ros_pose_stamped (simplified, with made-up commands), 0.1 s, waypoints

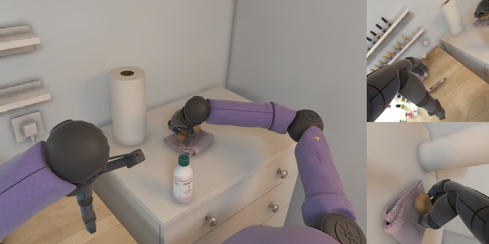R 717 -314 49, 11 -56 -82, 98 21 -1, 30, tips 17 15 106, 26 61 107, 7 61 107. L 458 150 224, 0 -1 -100, -100 0 0, 83, tips 17 11 104, 26 -92 107, 7 -92 107. Camera 54 277 628, 64 -56 -52, -64 -77 4
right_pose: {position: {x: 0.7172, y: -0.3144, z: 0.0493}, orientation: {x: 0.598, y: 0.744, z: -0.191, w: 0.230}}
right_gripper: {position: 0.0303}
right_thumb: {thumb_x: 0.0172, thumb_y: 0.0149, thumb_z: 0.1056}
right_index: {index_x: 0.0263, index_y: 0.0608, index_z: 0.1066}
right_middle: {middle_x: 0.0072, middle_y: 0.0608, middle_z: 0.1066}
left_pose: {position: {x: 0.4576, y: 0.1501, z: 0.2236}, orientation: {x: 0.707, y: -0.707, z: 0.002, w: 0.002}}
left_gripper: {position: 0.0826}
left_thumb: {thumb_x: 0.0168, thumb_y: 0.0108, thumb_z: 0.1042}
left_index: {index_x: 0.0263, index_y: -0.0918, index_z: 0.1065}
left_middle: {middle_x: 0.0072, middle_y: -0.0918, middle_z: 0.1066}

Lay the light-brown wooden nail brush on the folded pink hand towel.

right_pose: {position: {x: 0.7171, y: -0.3145, z: 0.0473}, orientation: {x: 0.594, y: 0.747, z: -0.188, w: 0.231}}
right_gripper: {position: 0.0166}
right_thumb: {thumb_x: 0.0172, thumb_y: 0.0299, thumb_z: 0.1026}
right_index: {index_x: 0.0263, index_y: 0.0508, index_z: 0.1036}
right_middle: {middle_x: 0.0072, middle_y: 0.0558, middle_z: 0.1056}
left_pose: {position: {x: 0.4578, y: 0.1495, z: 0.2239}, orientation: {x: 0.707, y: -0.707, z: -0.001, w: 0.000}}
